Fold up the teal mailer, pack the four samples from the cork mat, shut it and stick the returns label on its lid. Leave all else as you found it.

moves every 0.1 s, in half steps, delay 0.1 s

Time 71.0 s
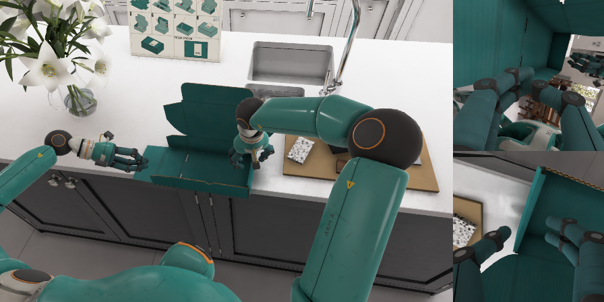C553 R507678375503599515406508468048t500467645i512532647m488532646e549585317 L426686382587550502550413501000t500499639i512498645m488499645e336660317

R476494505497408476500 Lt500508503i500495502m500495502
R477496507497408476500 Lm500496502
R475498507499408476500
R474500505497408478500e483506512
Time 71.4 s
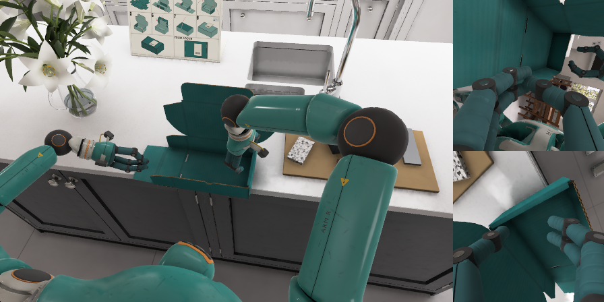C553 R502677377509598518451520415050t500466645i512533647m488533646e546588320 L426686382587550502550413501000t500505641i512494646m488495647e336660317

R474500505495408478500 Lt500498499i500503499m500502499
R475498507497408478500 Lt500484491i500514493m500513493
R477498509495408478500 Lt500473483i500523487m500522487
R477500509493408479500 Lt500475484m500521487
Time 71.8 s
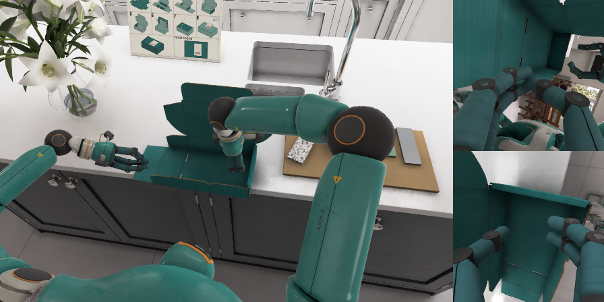C553 R497677378510597522521519404050t500466645i512533647m488533646e544590323 L426686382587550502550413501000t500500639i512499644m488499645e336660317

R479502509491408479500 Lt500485490i500514492m500514492
R479502511491408479500e489514512 Lt500492495i500509496m500509496
R481504511491408477500e485512512 Lt500497498i500504498m500504498
R479508511491410479500 Lt500503501i500499501m500499501
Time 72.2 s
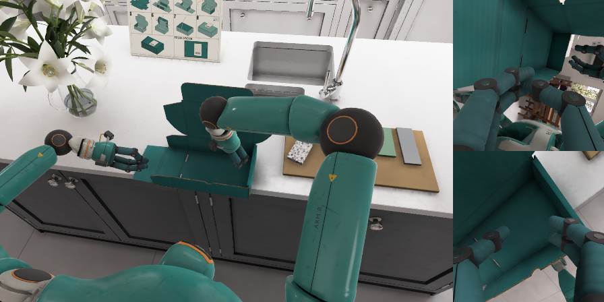C553 R492677381511597523580505440050t500466645i512533647m488533646e541593325 L426685382587550502550413500000t500499639i512499644m488499645e336659317

R483536508491424481500 Lt500508503i500495502m500495502
R489556508494442487500 Li500495502m500496502
R495580505497468492500
R498592502500490498500
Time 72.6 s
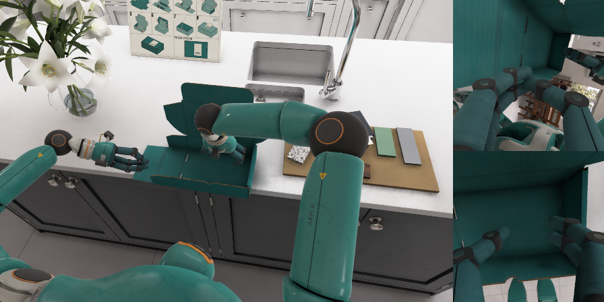C553 R489689382511597523598494480050t500466645i512533647m488533646e539601330 L426686382587550502550413501000t500505641i512494646m488495647e336660317

R498576500500498500500 Lt500497500i500503499m500503499
R500550500 Lt500484492i500514493m500513493
R500534500 Lt500507503i500500501m500499501
R500530498 L501502504t500505503
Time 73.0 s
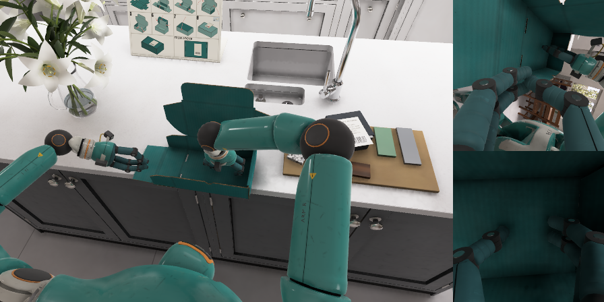C553 R489701382510597523598494481049t500467645i512533647m488533646e538608334 L426686382587550502550413501000t500503641i512497645m488497646e336660317

R502522498 L507510539
Rt500498501m500500501 L515522583i500499501
Rt500497502 L520526604498502500500t500499501m500500499
L520526606i500501500m500501500
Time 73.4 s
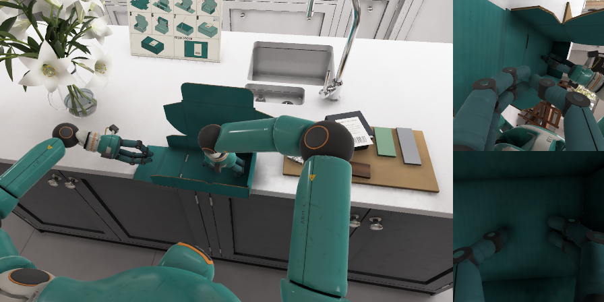C553 R489701382509597524598495481048t500468644i512533647m488533646e538609333 L428689396587550501550413501000t500509645i512494647m488494647e346664328

R504520497t500496502 L520524602t500498501
Re490504503 L521522598500500502500t500496498i500506497m500506498
Rt500495502 L538518576t500483490i500516492m500516492
Rm500500502 L557512547502500502500t500472481i500524485m500524485
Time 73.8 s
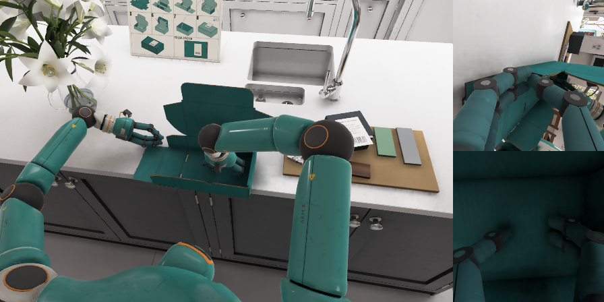C553 R489701382509597524598495481048t500468645i512533647m488533646e538608333 L433694416587550500550413501000t500505644i512498646m488498646e366665344

Rt500494502 L551506503t500474483i500521487m500521487
L531496463t500482489i500514492m500514492
Rt500494502 L510496438500496500500t500491495i500508496m500508496
Rt500493502 L505492431500494498500t500497498i500503499m500503499
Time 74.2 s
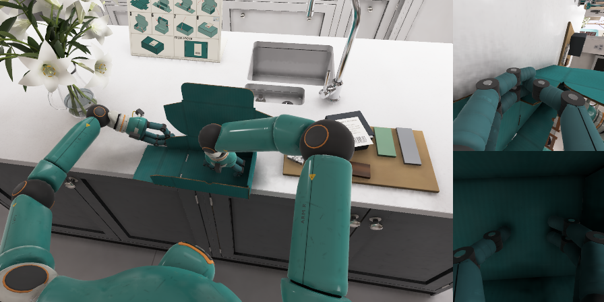C553 R489701382509597523598495481048t500468645i512533647m488533647e538608333 L441695410586550501550414500000t500501642i512500644m488500645e362667341

L517492431500492500500t500503501i500499501m500498501
L536494439500490500500t500506501i500497501m500497501
Rt500492501 L554496454500488498500t500505501i500497501m500497501
Rt500492501 L567496473500488498500
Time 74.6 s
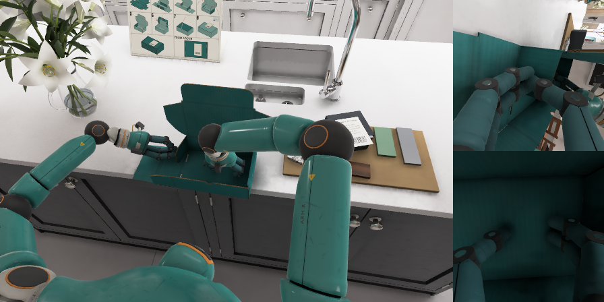C553 R489701382509597524598495481048t500468646i512533647m488532647e538608333 L448694397586550508550414504000t500505642i512499645m488498646e353668333

Rt500491501 L572498496500488498500i500497501
L568500513500486500500
L523500509500496500500
Rm500502500 L466500499500508500500
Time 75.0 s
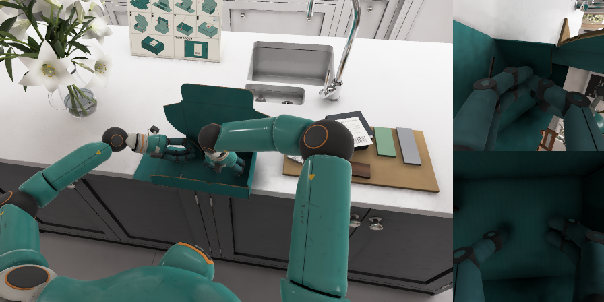C553 R489701382510597523598495481049t500467645i512533647m488531647e538608333 L460694397585550514549413508000t500507643i512496646m488497646e357668337

L420502509500514500500t500492496i500508496m500507496
Rm500503501 L404502523500518500500t500480488i500517490m500517490
Rt500491502m500503501 L405498501t500473482i500523486m500522486
L414494461t500481488i500516491m500516491
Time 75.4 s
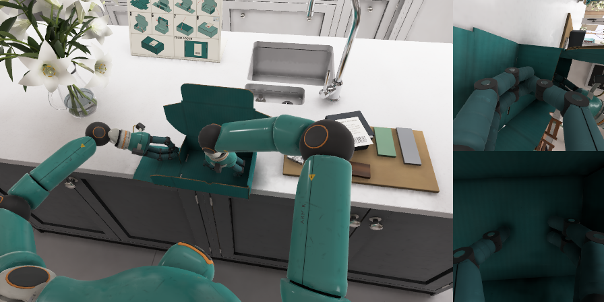C553 R489701382509597524598495481048t500467645i512533647m488532646e538608333 L441693397586550505550413503000t500501640i512500644m488500644e351668332

Rt500490502m500503501 L415492439500502500500t500490494i500510495m500510495
L418492432t500497498i500504498m500504498
Rm500504501 L437500422t500503501i500499501m500499501
L462510410t500507503i500495503m500495503
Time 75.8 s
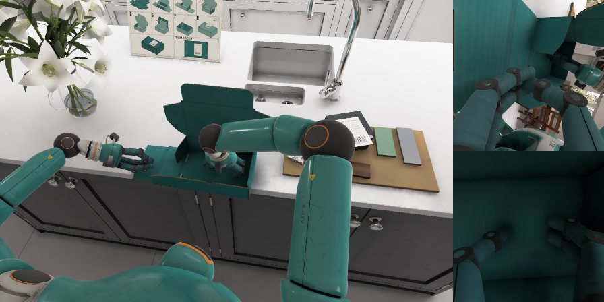C553 R489701382509597524598495481048t500467645i512533647m488532646e538608333 L425692381586550505550414503000t500502640i512500644m488500644e335662315

L490514411
Rt500489501 L514512421t500506502e470472454
L537506463e495494495
Rm500505501 L556502511500506500500t500500499i500501499m500501499e526522541
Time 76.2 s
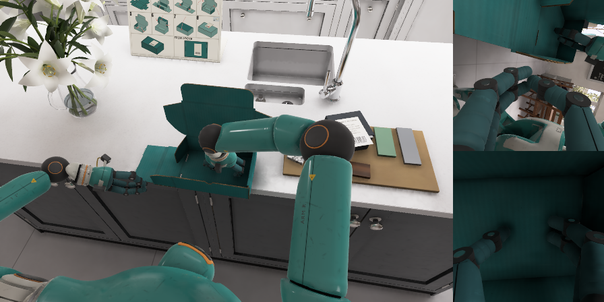C553 R489701382509597524598495481049t500467645i512533647m488532646e538608333 L427694365586550505550414503000t500508643i512496647m488496647e329658306

L553500547500512500500t500485492i500512493m500512493
Rt500489502 L539500565498516500500t500474484i500521487m500521487
L543500563498518500500t500474483i500522486m500522486
Rm500506502 L555498551500518500500t500484490i500515491m500515491
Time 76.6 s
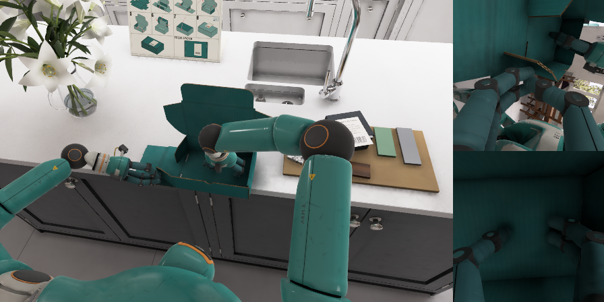C553 R489701382509597524598495481049t500467645i512533647m488532646e538608333 L437694377586550495550413497000t500500639i512500644m488501644e341666321

L567498531500518500500t500491495i500510495m500509495
L574500510500518500500t500497499i500504499m500504499
Rm500507502 L569502487500512500500t500503501i500499501m500499501
Rm500507501 L560502468t500509504i500495503m500495503
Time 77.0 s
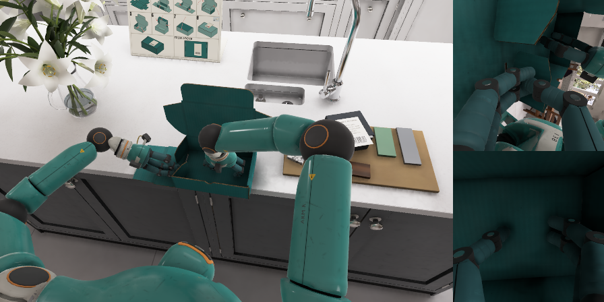C553 R489701382509597524598495481049t500467645i512533647m488532647e538608333 L452694379585550484549413491000t500501640i512499645m488500645e353669333

Rt500489502 L522502481t500508503m500495502
L475502511500498500500t500507503
Rm500508501 L435502527500490500500i500497501
Rt500490502 L412502522500482500500t500500499i500501499m500501500
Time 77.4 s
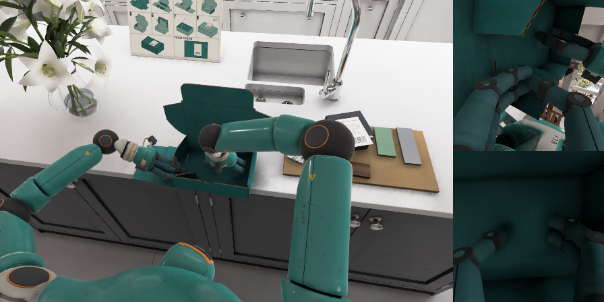C553 R489701382509597524598495481049t500467645i512533647m488532646e538608333 L449694379586550487549413493000t500508642i512496647m488495646e350669331

L433502511500486500500t500485492i500512493m500512494
L474500505t500474484i500522487m500522487
L499500504t500475483i500522486m500522486
Lt500484490i500515491m500515491
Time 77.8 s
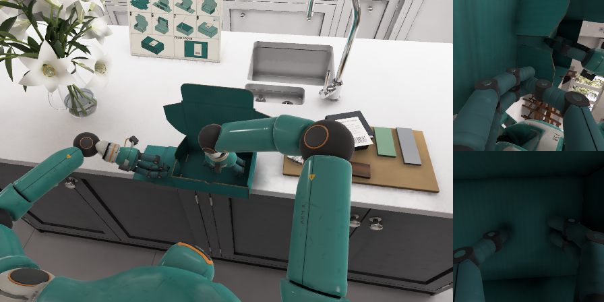C553 R489701382509597524598496481049t500467645i512533647m488534646e538608333 L440694380586550492550413495000t500500639i512501644m488501644e345667326

Rt500489501 Lt500491495i500509495m500509496
Lt500497499i500504499m500504499
Rm500505501 L501502504t500503501i500499501m500499501
L499504504t500508504i500495503m500495503
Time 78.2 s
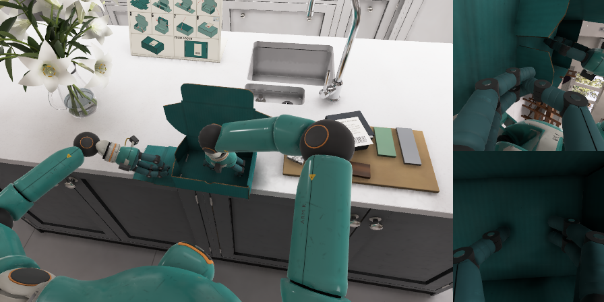C553 R489701382509597524598495481050t500467645i512533647m488534646e538608333 L440694380586550492550413495000t500502640i512499645m488499645e345667326

Lt500508503
Rm500505502
hold
Lt500492496i500507496m500507496
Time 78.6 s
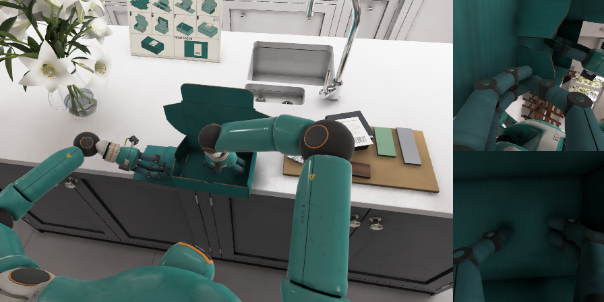C553 R489701382509597524598495481050t500466645i512533647m488533647e538608333 L440694380586550492550413495000t500509642i512496647m488496647e345668326

L502502518500496500500t500479489i500517490m500517490
L504502558500490500500t500471481i500524484m500524484
L508502588500484500500t500479487i500518489m500518489
Rt500490502m500505501 L516502589498482500500t500488493i500512494m500512494
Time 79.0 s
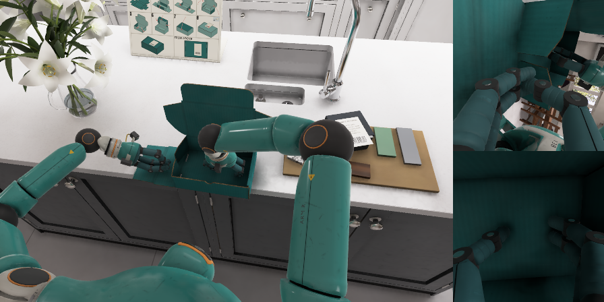C553 R489701382510597524598495481050t500466645i512533647m488533647e538608333 L441694391587550498550413499000t500500639i512501643m488501643e349668330

L527502563500482500500t500495497i500506497m500506497
L540500515500486500500t500500499i500501500m500501500
Rm500504501 L552500481500488500500t500506502i500497502m500497502
Rt500490502 L562500482500486500500t500508504i500495503m500495503
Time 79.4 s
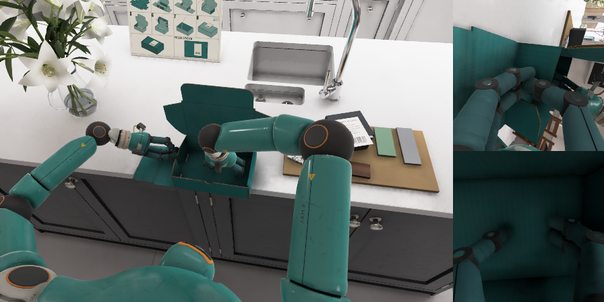C553 R489701382510597524598495481050t500467645i512533647m488534647e538608333 L449694396587550507549413504000t500502639i512500645m488499645e353669334

L566502497500486500500t500507503m500495502
L565502516500488500500
L554504523500490500500i500497501
L528504516500494500500t500499500i500501499m500502499
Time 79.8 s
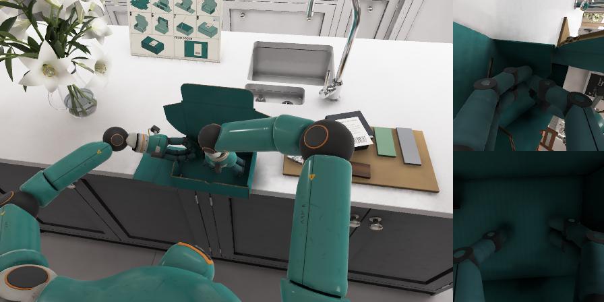C553 R489701382509597524598495481050t500467645i512533647m488534647e538608333 L462694398585550515549413509000t500508642i512496647m488495647e359669338

L499502504t500485493i500512493m500513493
Rt500491501 L466500490500506500500t500474485i500522487m500522487
Rm500503501 L446500487500512500500t500474483i500522486m500522486
L439502494500512500500t500483489i500516491m500515491
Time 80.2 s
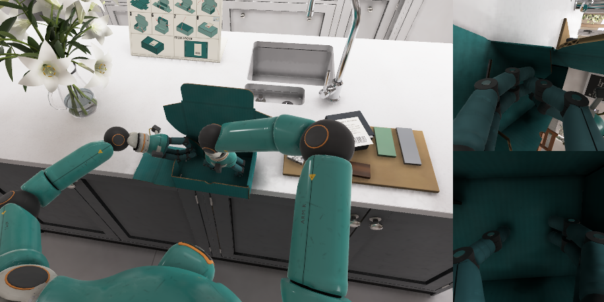C553 R489701382509597524598495481050t500467645i512533647m488534647e538608333 L457694397586550512549413507000t500500639i512501644m488501644e356668336

L438502504500512500500t500491494i500509495m500509495
L438502518500512500500t500497498i500504498m500504498
L450504521498510500500t500503501i500499501m500499501
L476504513498506500500t500508503i500495503m500495503
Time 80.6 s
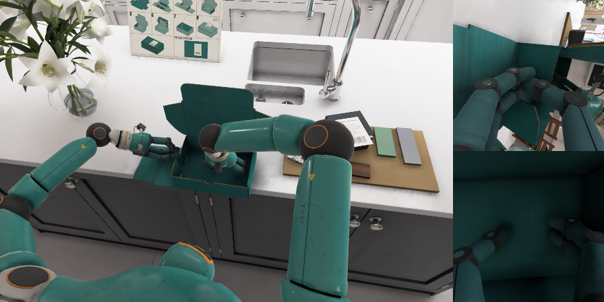C553 R489701382510597524598495481050t500467645i512533647m488534647e538608333 L444694398587550505550413503000t500501640i512500644m488500644e353668334

hold
Lt500507503i500496502m500496502
L500502502
Lt500499499i500502499m500502499
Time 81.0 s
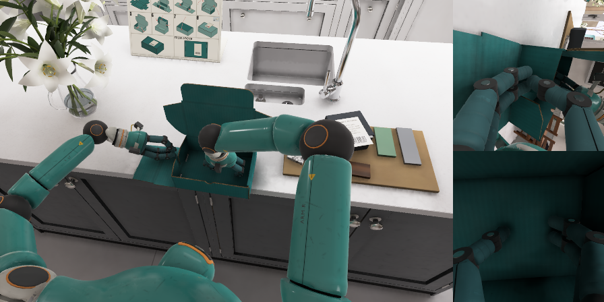C553 R489701382510597524598495481050t500466645i512533647m488533647e538608333 L444694399587550504550413503000t500508642i512496647m488496647e353668334

L487496506t500495498i500504498m500504498
L457486512502502502500t500504501i500494500m500494500
Rt500492502m500502501 L434480505506508503500t500518503i500480502m500480502
L432482473509514505500t500524503i500478501m500478501
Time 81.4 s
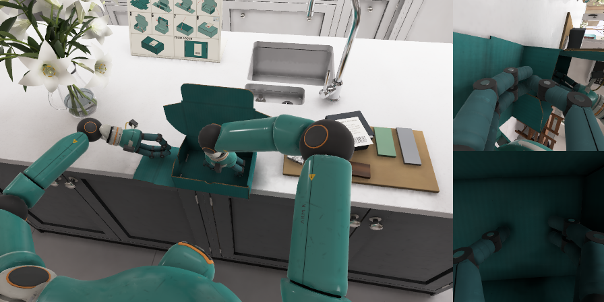C553 R489701382510597524598495481050t500466645i512533647m488533647e538608333 L436691399586551503551414499003t500511643i512492647m488492647e350666332

L438486444513518506500i500479501m500479501
L443488433515522508500
L441492435513522508500i500493500
L437498440511518507500t500500501i500498499e453468452
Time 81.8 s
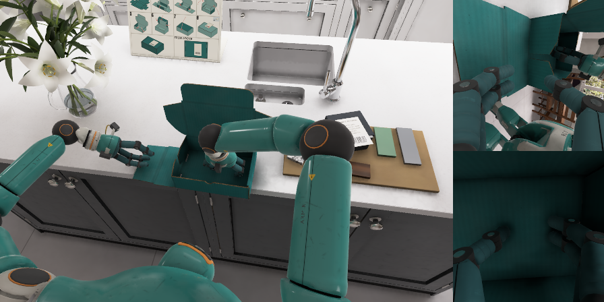C553 R489701382509597524598495481050t500467645i512533647m488534647e538608333 L422688385583556496555418483041t500530645i512472648m488472647e339661322

L433512451509514505500m500500499
L427530469
L432550487t500499500
Rm500501501 L455570496
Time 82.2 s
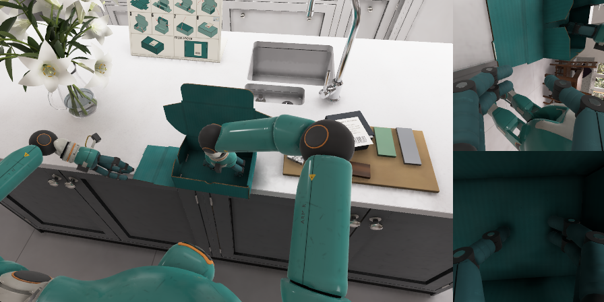C553 R489701382509597524598495481050t500467645i512533647m488534647e538608333 L407694377581558494555420476041t500530645i512472647m488472647e332658312

L489570495
L527538492
L549502491
L551482491
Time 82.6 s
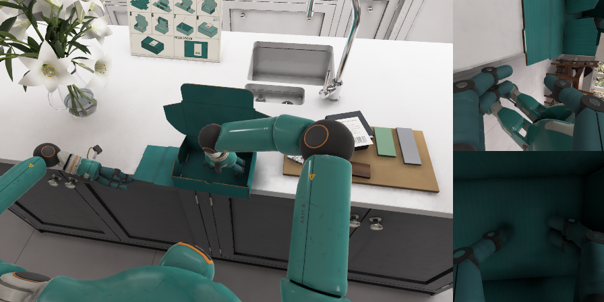C553 R489701382509597524598495481050t500467645i512533647m488534647e538608333 L411702375581558493555420476040t500529645i512472647m488472647e333662312

L542470496t500501500m500499500
L523458505496498501500
L512452517492496499500t500503500i500497500m500497500
L514460528486492500500i500497500
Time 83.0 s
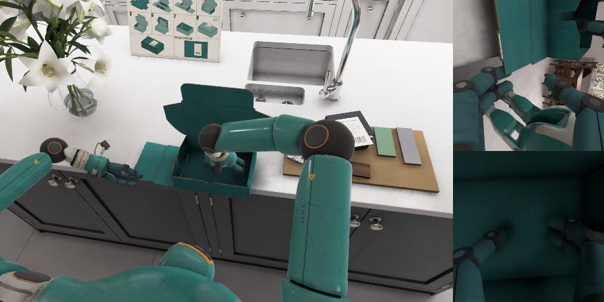C553 R489701382509597524598495481050t500467645i512533647m488533647e538608333 L417693376581558493555419479042t500530645i512470647m488471647e334659315

L517470536480488499500t500505500i500494500m500495500
L520474542480486499500i500495500
L520476542476484499500t500506500i500494499m500494500
L518480544466480499500t500504500i500497500m500496500
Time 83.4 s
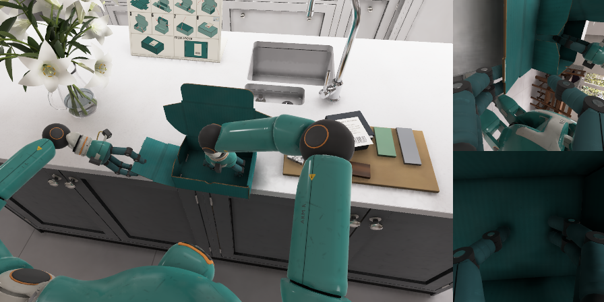C553 R489701382509597524598495481050t500467645i512533647m488533647e538608333 L421687384582556492556417498054t500535645i512464647m488464647e339658322

Rt500492501m500500501 L514486547454472500500t500505500i500497500m500495500
L513494549442466502500
L511498551434462503500t500505500i500496500m500497499
L509500549432460503500i500497500
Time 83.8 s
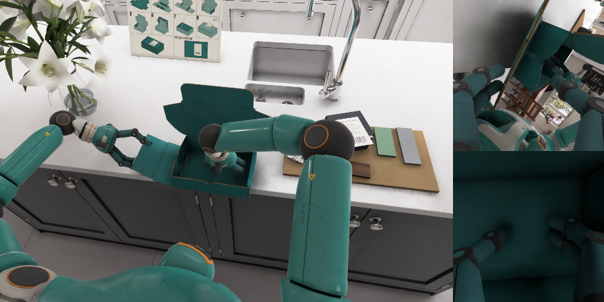C553 R489701382510597524598495481050t500466645i512533647m488533647e538608333 L423685394585553490551427545064t500540645i512461647m488457647e346657331

L508498547432460503500t500504500i500496500m500498499
L510500541432462503500
L508502533432462505500t500502500i500497500
Rm500501500 L505504524432462507500m500502501
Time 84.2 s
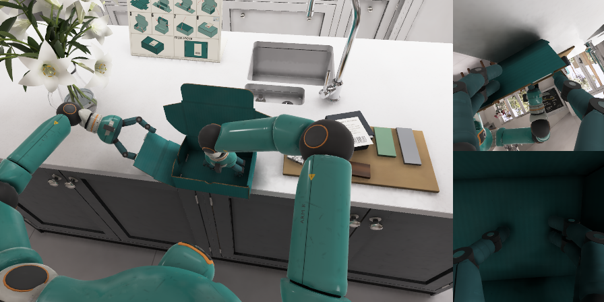C553 R489701382510597524598495481050t500466645i512533647m488533647e538608333 L425684402587549489532463587071t500543645i512458647m488453646e352656338

Rt500493502m500501500 L506504517430462505500t500501500i500499500m500503501
Rm500500501 L508506511428462506500t500499500m500502501
Rm500500501 L509506505430462507500t500494500i500505500m500505501
L510502501430462507500t500488499i500509499m500508500
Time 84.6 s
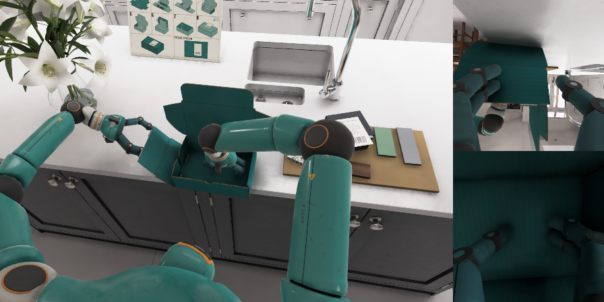C553 R489701382509597524598495481049t500467645i512533647m488534647e538608333 L426685404588547489505514599072t500544645i512457647m488453647e354654340

L515500494430462507500t500484499i500512499m500512500
L520498485431464509500t500502500i500498500m500503500
Rm500499500 L527494478431464509500t500506501i500496501m500501500
L537492473435464511500t500508501e485468494
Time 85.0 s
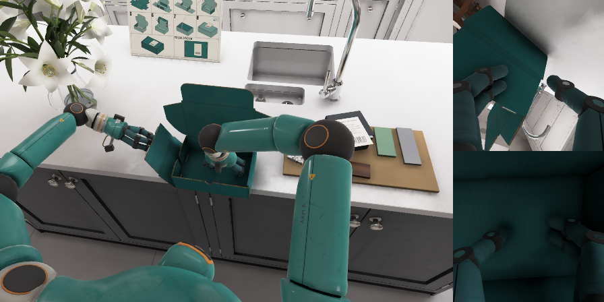C553 R489701382509597524598495481049t500467645i512533647m488534647e538608333 L431684401588546490477560576059t500538645i512462646m488462647e352651339

Rt500493501 L542490470439466512500t500501500i500500501m500501500
L546490468445470511500i500501500
L544492470453474510500m500501500
L537496477469480512500t500499500i500502499
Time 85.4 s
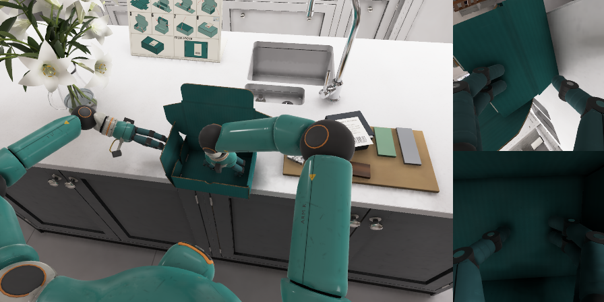C553 R489701382509597524598495481050t500466645i512533647m488533646e538608333 L441682394586549491457582538060t500539645i512461647m488463647e350644338

L530500482484486516500t500498500m500501500
L528502484488490518500t500499500i500501500m500499500
L528504484491490519500m500499500
L530510486497492525500m500499500
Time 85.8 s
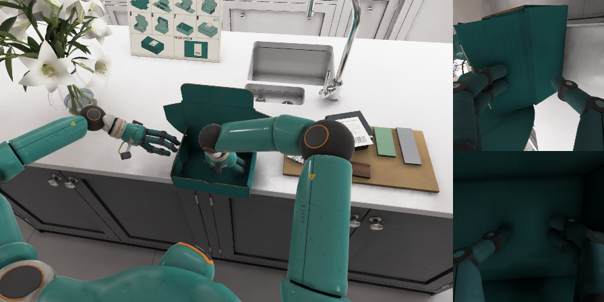C553 R489701382509597524598495481050t500467645i512533647m488534646e538608333 L447682390580559493444579525057t500538645i512465646m488463647e351637339

Rm500498501 L528516486503494526500i500497501
Rt500493502 L526522486505496526500
L521526489505498524500i500496501
L517530492505498522500
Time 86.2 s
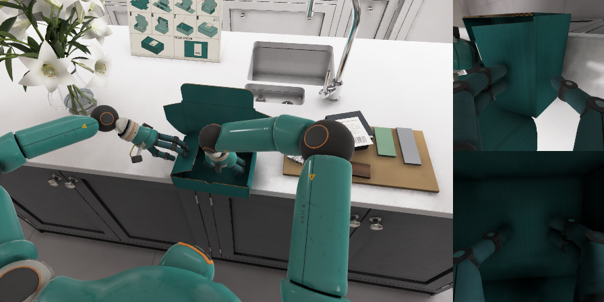C553 R489701382509597524598495481050t500466645i512533647m488533647e538608333 L451686387569573498430567524058t500538645i512463647m488463646e355631342

L513532494505498520500t500498500i500501500m500501500
L508526497504498518500t500494499i500506499m500505499
L502518500504498516500
L500510502t500495500i500507500m500504500
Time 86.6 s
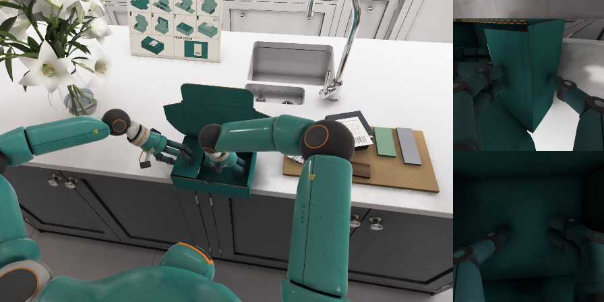C553 R489701382509597524598495481050t500466645i512533647m488533647e538608333 L453691386559581501421556525052t500534645i512463646m488466646e359627345

Lt500502501i500502501m500499501
hold
Lt500504500
L500504502501500504500t500498500i500502500m500502500
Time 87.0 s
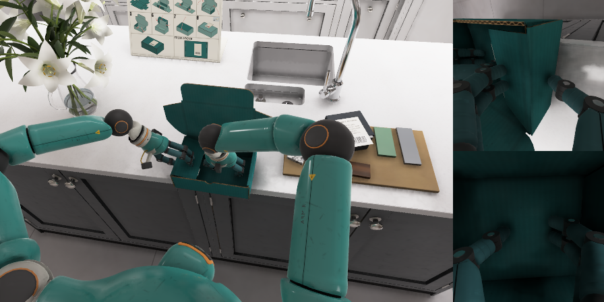C553 R489701382509597524598495481050t500466645i512533647m488533647e538608333 L453691386558582502421556525054t500536646i512464647m488465647e360627345

L500506502501498508500t500492499i500505499m500505499
L500508500502498512500t500492499
L500508500502498516500t500494499i500505499m500504499
L500506500504498518500t500496500i500506500m500504500
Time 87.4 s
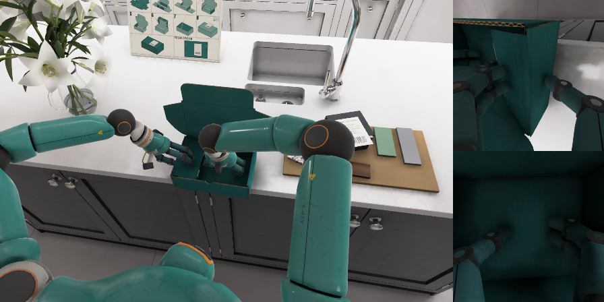C553 R489701382509597524598495481050t500466645i512533647m488533647e538608333 L453692386551586503416549524045t500529645i512466646m488469646e362625346

L500506500504498518500t500497500m500504500
L500508500503496520500m500504500
L500508500503496524500
L500508498506496527500m500502500
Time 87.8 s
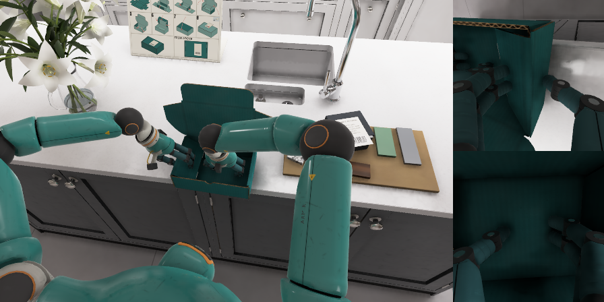C553 R489701382509597524598495481050t500466645i512533647m488533647e538608333 L452693386538592507409535523040t500527645i512469646m488471646e367620349

Rm500498500 L500508500506496531500
R502508498t500499501i500499500 L500510502505496534500t500496500i500505500m500504500
R505470495t500511498i500491498m500491498 L502510502497496535500
R509432493t500526492i500480495m500481495 L504508501493496535500t500496499i500505499
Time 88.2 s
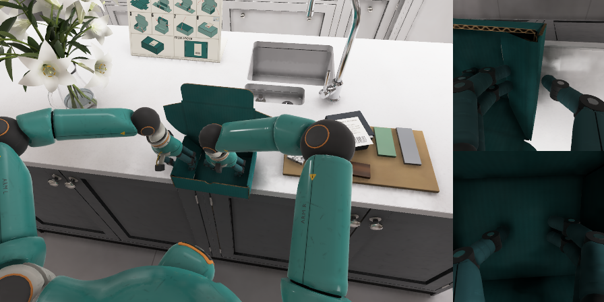C553 R490699381510597523598495481047t500467646i512532646m488531646e539607333 L452694386515598509403512521035t500524645i512471646m488473646e378616352

R519408489t500537484i500472491m500472491 L506508499495496537500t500497499i500505499m500505499
R530414480498500500500t500497502i500502502m500502502 L506512497499498536500t500497499i500505499
R543426478495500507500t500485506i500509504m500509504 L506514497503498536500i500503500m500504500
R558438478494500515500e574474452 L508516497505498536500t500496499i500502500
